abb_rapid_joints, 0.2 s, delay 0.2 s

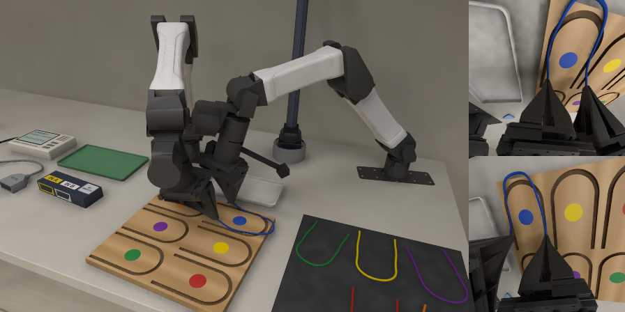R joints 12 16 106 59 75 113, 383 -149 51, -7 25 -97, 98 -18 -11, 2. L joints 62 45 60 60 88 -44, 308 -124 43, 9 -25 -97, 95 -27 15, 2. Camera 945 -10 522, -86 -15 -49, -17 99 0
T_ROB_R: MoveAbsJ [11.7,16.3,105.7,59.0,75.3,112.5], vmax, fine, tool0;
T_ROB_R: g_MoveTo 1.7;
T_ROB_L: MoveAbsJ [62.5,44.7,60.1,60.3,87.9,-43.7], vmax, fine, tool0;
T_ROB_L: g_MoveTo 1.6;

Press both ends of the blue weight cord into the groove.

T_ROB_R: MoveAbsJ [11.6,16.2,105.8,58.9,75.1,112.4], vmax, fine, tool0;
T_ROB_R: g_MoveTo 0.0;
T_ROB_L: MoveAbsJ [62.5,44.8,59.8,60.2,87.9,-43.8], vmax, fine, tool0;
T_ROB_L: g_MoveTo 0.0;
